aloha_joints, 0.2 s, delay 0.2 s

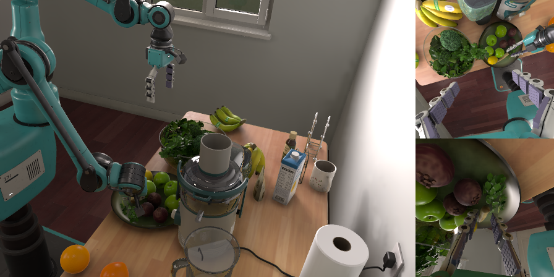R joints -18 59 156 34 98 78, 465 109 58, -30 48 -82, -85 -53 0, 32. L joints 13 7 109 0 90 -13, 471 282 374, 0 0 -100, 0 -100 0, 116. Torso joints 191. Camera 943 -628 878, -26 80 -55, 93 36 9
[0.232, 0.117, 1.908, 0.000, 1.570, -0.231, 1.00, -0.310, 1.034, 2.730, 0.592, 1.710, 1.361, 0.27, 0.191]

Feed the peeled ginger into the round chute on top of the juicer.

[0.232, 0.117, 1.908, 0.001, 1.570, -0.231, 1.00, -0.335, 1.082, 2.769, 0.594, 1.696, 1.381, 0.27, 0.191]
